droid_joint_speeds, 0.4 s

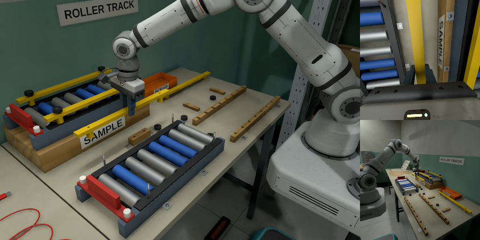R joints -32 43 79 -3 54 -58, 615 341 152, 8 0 -100, 100 4 8, 24. Torso joints 540. Base. Camera -51 850 622, 55 -65 -52, -75 -66 2

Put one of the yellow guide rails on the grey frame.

[-0.16, -0.20, 0.42, 0.09, -0.11, 0.11, 0.87, 0.000, 0.000, 0.000, 0.000]
